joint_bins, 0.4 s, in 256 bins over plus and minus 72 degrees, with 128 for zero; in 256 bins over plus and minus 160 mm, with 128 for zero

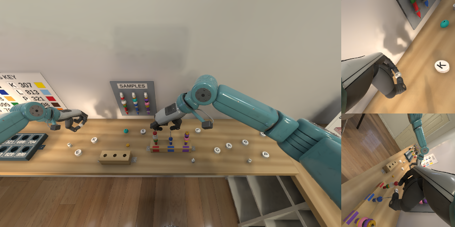R joints 68 23 -65 100 76 -68 -31, 451 17 145, 19 4 -98, -9 100 3, 15, tips 17 26 106, 17 68 108, 7 44 70. L joints 52 59 -54 68 84 -45 -21, 561 447 29, 0 0 -100, -95 32 0, 5, tips 18 -32 105, 18 -60 107, 7 -43 72. Torso joints 350. Base. Head 0 45. Camera 135 0 548, 71 0 -71, 0 -100 0

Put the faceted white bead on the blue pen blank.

119 152 134 151 118 131 156 38 128 128 128 128 128 128 128 128 130 130 129 129 146 134 117 115 0 128 126 129 128 130 128 128 128 124 128 128 128 128 128 128
